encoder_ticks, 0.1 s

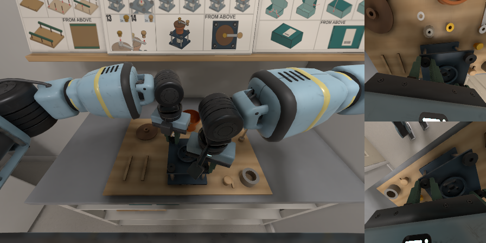R joints 127 26 -102 124 97 -78 115, 356 -70 971, 0 0 -100, 32 95 0, 24. L joints 114 19 -91 99 91 -90 -118, 459 34 970, 0 0 -100, -32 -95 0, 22. Torso joints 437. Base. Head 0 46. Camera 177 0 1350, 70 0 -72, 0 -100 0
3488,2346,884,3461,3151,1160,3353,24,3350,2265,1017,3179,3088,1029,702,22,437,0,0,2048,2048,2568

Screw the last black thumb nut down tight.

3497,2337,864,3456,3156,1175,3676,0,3339,2266,1020,3182,3076,1029,380,0,440,0,0,2048,2048,2567
